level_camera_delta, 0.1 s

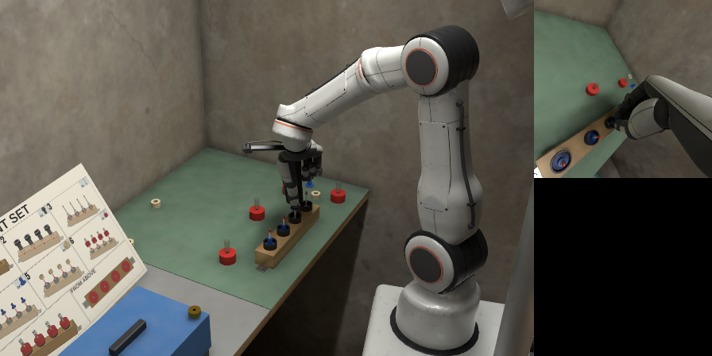R 64 849 1391, 10 99 -5, 2 5 100, 0, tips 22 55 176, 34 75 178, 9 78 178, -14 59 85, -30 57 77. Base. Camera 959, 0 49 87, 100 1 0

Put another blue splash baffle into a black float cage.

R500505500500500500500t500505499i499498499m500497498r500500500l501500500 B500500500
